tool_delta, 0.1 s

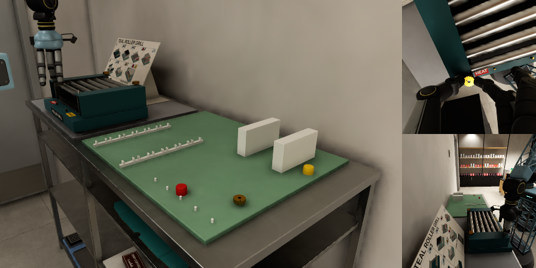R -588 222 1251, -1 100 3, 29 4 -96, 17, tips 0 -21 175, 30 99 174, 0 19 177, -30 103 173. Base. Camera 384, 0 36 93, 100 0 0

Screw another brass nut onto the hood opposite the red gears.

R500500501500500501485t500520492i500496502m500469484r500505497
